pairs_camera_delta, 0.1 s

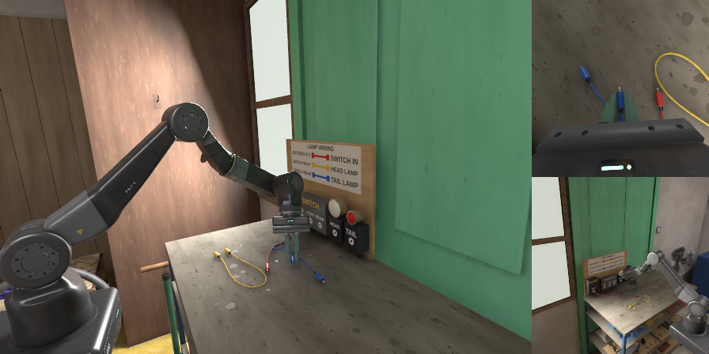R 80 241 851, 3 97 -23, -100 5 8, 13. Base. Camera 450, -7 -98 -20

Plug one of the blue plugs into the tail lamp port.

position x=+5 y=-28 z=-29 rotation rx=-0.7 ry=-3.9 rz=-0.7 grip=-13 | base forward=+0 left=+0 turn_left=+0.0
